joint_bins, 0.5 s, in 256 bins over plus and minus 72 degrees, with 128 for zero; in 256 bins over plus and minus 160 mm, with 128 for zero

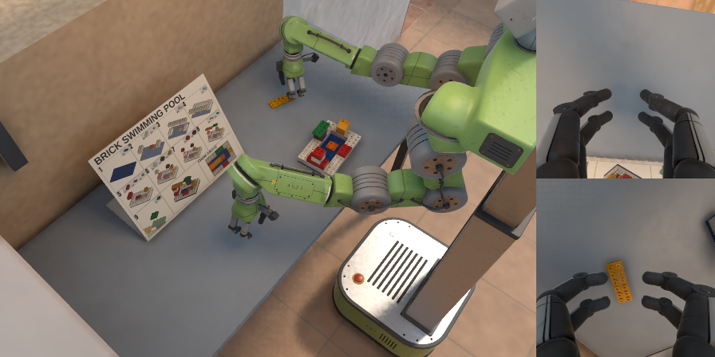R joints -15 41 27 33 45 -127 -88, 647 -49 62, -1 0 -100, -84 54 1, 42, tips 19 -29 130, 18 29 130, -18 29 130, -18 -29 131. L joints 38 -22 89 40 52 -138 -71, 407 447 69, 0 0 -100, -8 100 0, 39, tips 19 27 147, 18 -28 146, -18 -27 146, -18 27 146. Torso joints 623. Base. Camera -45 920 1249, 36 -44 -82, -77 -64 0

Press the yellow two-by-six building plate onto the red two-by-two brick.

130 140 113 125 122 138 99 84 128 128 128 128 128 128 128 128 128 128 128 128 128 128 128 128 128 128 128 79 128 128 128 128 128 128 128 128 128 128 128 128 128 128 128 128
